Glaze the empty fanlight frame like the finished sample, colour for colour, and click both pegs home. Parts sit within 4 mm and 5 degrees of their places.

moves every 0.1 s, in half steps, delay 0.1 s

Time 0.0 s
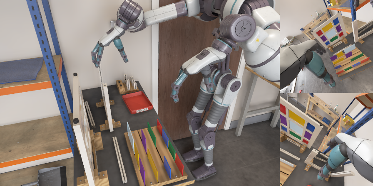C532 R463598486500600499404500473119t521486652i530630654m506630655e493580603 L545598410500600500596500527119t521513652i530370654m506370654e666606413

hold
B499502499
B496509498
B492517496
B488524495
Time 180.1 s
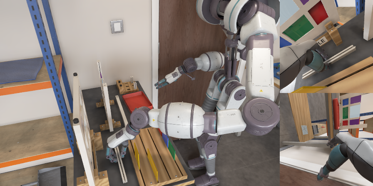C532 R542699605456568558421502438119t521486652i530630654m506630654e694644621 L468693422500600500596500526013t522455654i531422656m506422656e604621398

Lt500470489m501516493
hold
hold
L500484500
L500466502
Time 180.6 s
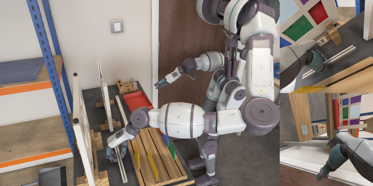C532 R542699605456568558421502438119t521486652i530630654m506630654e694644621 L468693422500600500596500526013t521455655i530422656m506422656e604621398

L502440508
L510424520
L519414536502500500500e506468478
L529412553e508468480
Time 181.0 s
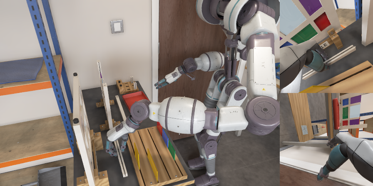C532 R542699605456568558421502438119t521486652i530630654m506630654e694645621 L470679425499600500596500527013t521455655i530422656m506422656e605615394

L535412561
L533410563502500500500
L535414565
L533410563504502498500
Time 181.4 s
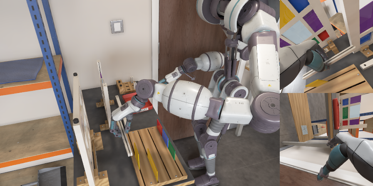C532 R542699605456568558421502438119t521486652i530630654m506630654e694644621 L477660438499600501596501527013t521455655i530422656m506422656e606611391

L531408563
L529412565
L519414570502500498500e460494507
L506414574504500500500
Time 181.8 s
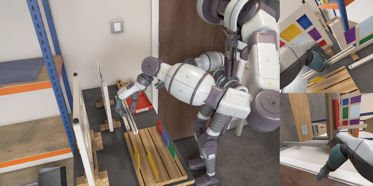C532 R542699605456568558421502438119t521486652i530630654m506630654e694645621 L483641452499600503597500526013t521455655i530422656m506422656e601608391

L490418578504502500500
L476426582504502498500
L460432583504502498500
L448440583504500500500
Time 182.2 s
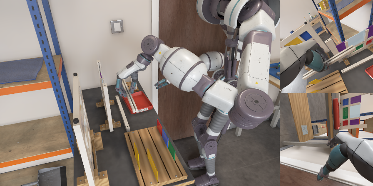C532 R542699605456568558421502438119t521486652i530630654m506630654e694645621 L480624469499600506597500525013t521455655i530422656m506423656e583611400

L440448581504500500500
L436452581504502500500
L432454579506502502500e407492566
L430458579e413488566
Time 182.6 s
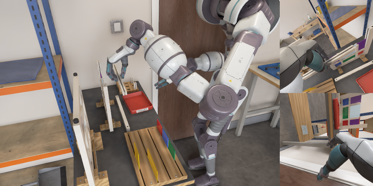C532 R542699605456568558421502439119t521486652i530630654m506630654e694645621 L465612489499600510597499524013t521455655i530422656m506422656e561611414

L428466577506500502500e421488570
L426472577508500504500
L429484571508502504500
L439496559506502502500
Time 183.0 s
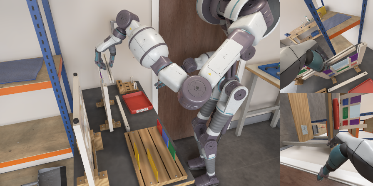C532 R542699605456568558421502439119t521486652i530630654m506630654e694645621 L451606503498599514597499524013t521455655i530422656m506422656e545609430

L459512537504500502500
L480526518504500504500
L496526504
L500514498
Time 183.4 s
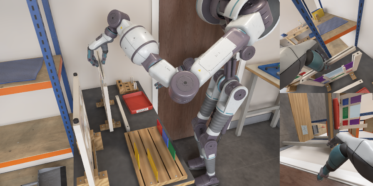C532 R542699605456568558421502438119t521486652i530630654m506630654e694644621 L443609511497599517597499523013t521455655i530422656m506422656e543611435

L500504498
hold
hold
hold
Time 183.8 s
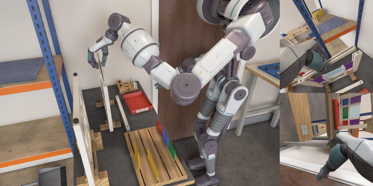C532 R542699605456568558421502438119t521486652i530630654m506630654e694645621 L443611510496598517597500523013t521455655i530422656m506422656e543611435

hold
L504504500
L504510500498498502500
L502512500
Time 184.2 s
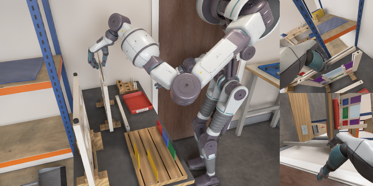C532 R542699605456568558421502438119t521486652i530630654m506630654e694645621 L444612510496599517597500524013t521455655i530422656m506422656e544612434

L500508502
L500506502
L500508500
L500510500
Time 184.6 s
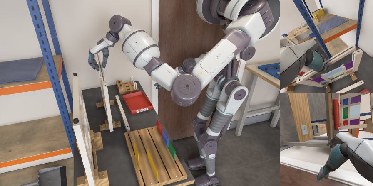C532 R542699605456568558421502438119t521486652i530630654m506630654e694645621 L444613510495599516597501524013t521455655i530422656m506422656e544613434

L502508500
hold
L500500500
hold
hold
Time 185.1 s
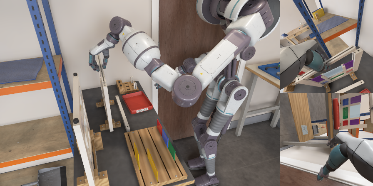C532 R542699605456568558421502438119t521486652i530630654m506630654e694645621 L444615510495599516597501524013t521455655i530422656m506422656e545613434

hold
L500516498
L500532498502500500500
L502542498
L500536498e514512492
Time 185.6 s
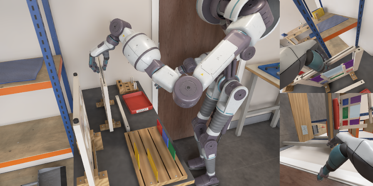C532 R542699605456568558421502438119t521486652i530630654m506630654e694644621 L444620510495598517597500524013t521455655i530422656m506422656e547616434

L500526498
L500516498
L500510500
L500508500
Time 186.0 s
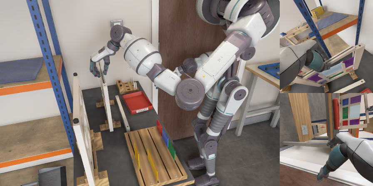C532 R542699605456568558421502438119t521486652i530630654m506630654e694645621 L444624510495598517597501524013t521455655i530422656m506422656e549617433

L500506500
L500508498
L500508498
L500508500
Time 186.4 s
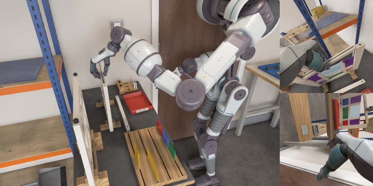C532 R542699605456568558421502438119t521486652i530630654m506630654e694645621 L444626510495598517597501524013t521455655i530422656m506423656e549618433

hold
hold
hold
hold
hold
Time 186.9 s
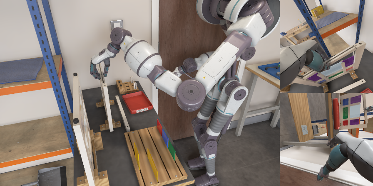C532 R542699605456568558421502438119t521486652i530630654m506630654e694645621 L444627510495598517597501524013t521455655i530422656m506423656e550618433

L500506502494500498500
L500514504490500498500
L500522506486500498500
L500524506484500496500
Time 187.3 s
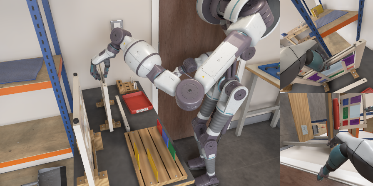C532 R542699605456568558421502438119t521486652i530630654m506630654e694645621 L444630510497599511597501524013t521455655i530422656m506422656e548618435

L500520504486500496500
L500516504488500498500
L500514502492500498500
L500512502494500498500
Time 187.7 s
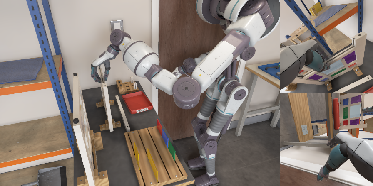C532 R542699605456568558421502438119t521486652i530630654m506630654e694645621 L444634511499600502597500524013t521455655i530422656m506422656e546617437

L500512502
L500508500498500500500
L500508500
L500506500
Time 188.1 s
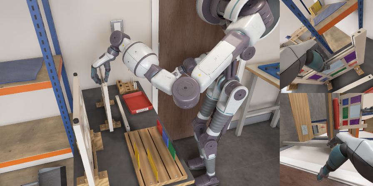C532 R542699605456568558421502438119t521486652i530630654m506630654e694645621 L444636511500600500597500524013t521455655i530422656m506422656e546618438

L500508500
L500506500
hold
hold
